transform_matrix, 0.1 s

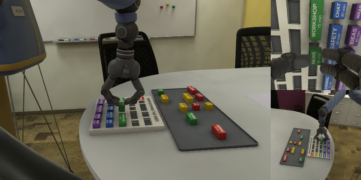R 608 -285 65, -12 7 -99, -99 -10 11, 17, tips 0 -21 158, 15 18 160, -15 19 160. Base. Camera 691 -1073 359, -4 96 -29, 100 3 -3
matrix: 0.090 -0.988 -0.122 0.608 -0.992 -0.099 0.075 -0.285 -0.086 0.114 -0.990 0.065; gripper: 0.017; thumb: 0.000 -0.021 0.158; index: 0.015 0.018 0.160; middle: -0.015 0.019 0.160
base: 0.000 0.000 0.000

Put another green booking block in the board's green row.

matrix: 0.097 -0.985 -0.140 0.608 -0.992 -0.108 0.071 -0.285 -0.085 0.132 -0.988 0.060; gripper: 0.002; thumb: 0.000 -0.019 0.157; index: 0.015 0.016 0.159; middle: -0.015 0.017 0.159
